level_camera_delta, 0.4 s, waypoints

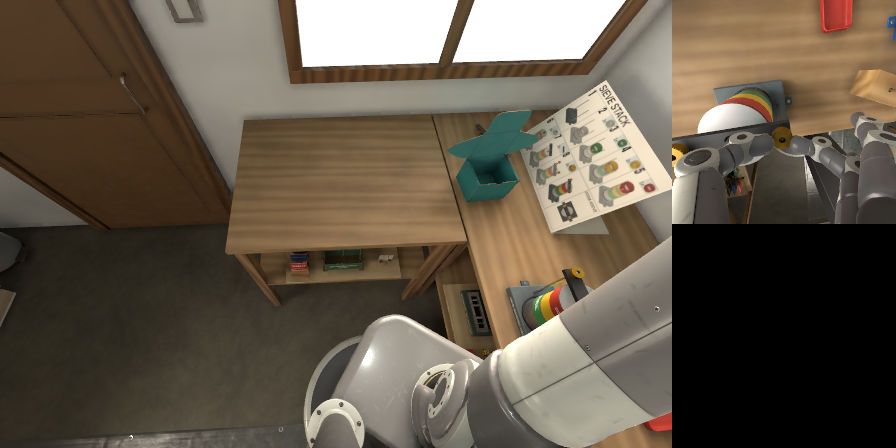R 581 669 97, -1 100 -9, -13 -9 -99, 19, tips 0 -24 158, 30 96 176, 0 18 161, -30 102 174. Base. Camera 875, 0 88 48, 100 0 0

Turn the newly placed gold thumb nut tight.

R500499500500497500498t500499500i500501500m500501500r500501500 B500500500
